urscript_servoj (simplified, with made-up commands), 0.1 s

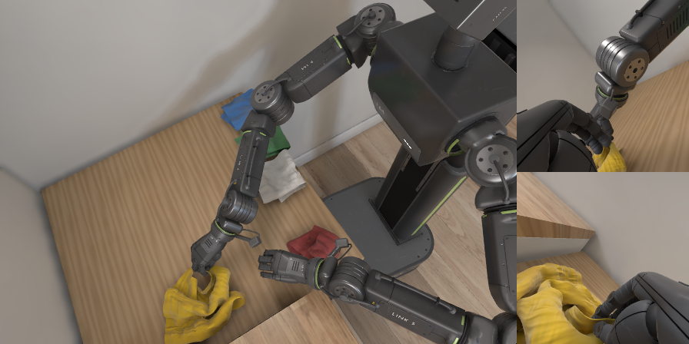R joints 67 5 -81 61 24 -44 60, 677 84 900, 27 15 -95, 91 27 30, 0, tips 13 43 100, 18 48 106, 3 45 104, -10 41 102, -23 42 92. L joints 55 67 -69 120 52 -24 29, 515 155 975, 30 -34 -89, -72 54 -45, 30, tips 13 -18 104, 18 -61 105, 4 -60 105, -10 -61 103, -23 -63 92. Torso joints 732. Base. Camera 567 368 1802, -11 -48 -87, -92 38 -9
right: servoj([1.1698, 0.0789, -1.4102, 1.0628, 0.4178, -0.7709, 1.0434])
right: rq_move(255)
right: set_thumb([0.013, 0.043, 0.100])
right: set_index([0.018, 0.048, 0.106])
right: set_middle([0.003, 0.045, 0.104])
right: set_ring([-0.010, 0.041, 0.102])
right: set_little([-0.023, 0.042, 0.092])
left: servoj([0.9529, 1.1716, -1.2033, 2.0952, 0.8989, -0.4230, 0.5011])
left: rq_move(161)
left: set_thumb([0.013, -0.018, 0.104])
left: set_index([0.018, -0.061, 0.105])
left: set_middle([0.004, -0.060, 0.105])
left: set_ring([-0.010, -0.061, 0.103])
left: set_little([-0.023, -0.063, 0.092])
set_torso([0.732])
set_base([0.000, 0.000, 0.0000])

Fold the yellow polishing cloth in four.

right: servoj([1.1851, 0.1914, -1.3647, 1.2575, 0.3967, -0.8462, 1.0869])
right: rq_move(253)
right: set_thumb([0.018, 0.065, 0.086])
right: set_index([0.016, 0.026, 0.095])
right: set_middle([0.004, 0.037, 0.100])
left: servoj([1.1066, 1.2307, -1.3979, 2.0494, 1.4630, -0.2156, -0.0786])
left: rq_move(162)
